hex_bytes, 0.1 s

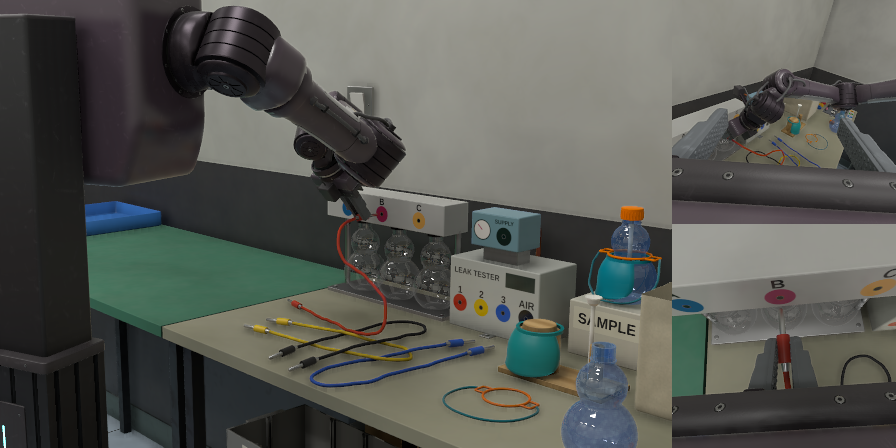R 51 314 1810, 47 78 42, 67 0 -74, 12. L -281 44 1778, 95 7 -32, -31 -13 -94, 110. Base. Camera 522, 0 18 98, 100 0 0

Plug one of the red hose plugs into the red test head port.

8257FD8257FE7F680FFFF800800800800800800000800800800
